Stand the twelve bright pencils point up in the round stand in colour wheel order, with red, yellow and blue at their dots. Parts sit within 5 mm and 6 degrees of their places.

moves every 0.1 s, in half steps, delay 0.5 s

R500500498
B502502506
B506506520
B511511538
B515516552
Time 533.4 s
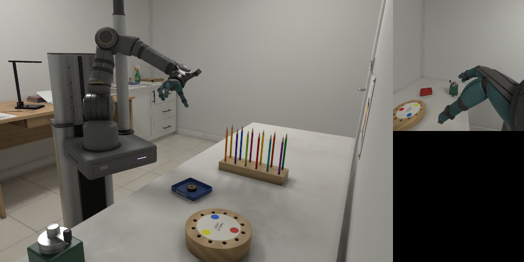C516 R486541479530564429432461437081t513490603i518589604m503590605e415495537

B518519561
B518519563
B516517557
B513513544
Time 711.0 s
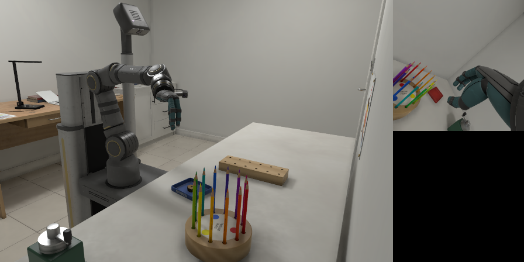C516 R487549432512586451522450416025t513521604i520559605m505558605e410531522

hold
hold
hold
hold
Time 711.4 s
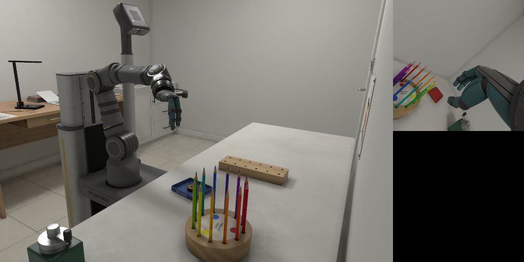C516 R487549432512587451522450416025t513521604i520559605m505558605e410531522

done
